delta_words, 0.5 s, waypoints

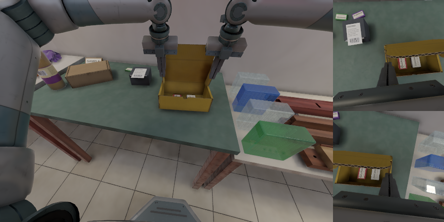R 216 280 503, 3 96 27, 99 1 -14, 2. L -20 281 526, 2 96 27, 100 -1 -6, 2. Base. Head 6 46. Camera 468, 0 72 70, 100 0 0

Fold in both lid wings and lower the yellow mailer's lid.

R left 1 down 57 near 36 tipaway 24 ccw 1 tipright 3 close 2 L left 5 down 56 near 35 tipaway 24 cw 1 tipright 2 close 2 B500500500 E500500
